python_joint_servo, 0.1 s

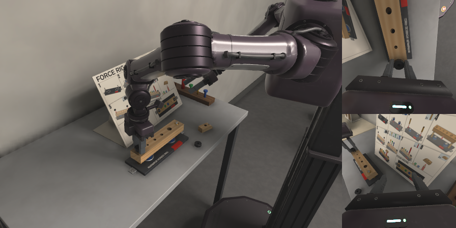R joints 52 75 -95 133 4 -30 -114, 439 -120 158, 67 47 -58, 57 -82 0, 70. L joints 102 44 -129 95 -58 6 -161, 488 263 88, 0 0 -100, -85 52 0, 28. Torso joints 785. Base. Camera 165 864 684, 28 -78 -55, -93 -37 5
right.servo_j([0.899, 1.313, -1.656, 2.320, 0.061, -0.519, -1.987])
right.gripper.move(0.070)
left.servo_j([1.775, 0.769, -2.253, 1.661, -1.016, 0.099, -2.817])
left.gripper.move(0.028)
torso.move(0.785)
base.move(0.000, 0.000, 0.000)

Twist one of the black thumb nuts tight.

left.servo_j([1.776, 0.768, -2.253, 1.660, -1.018, 0.100, -2.817])
left.gripper.move(0.040)
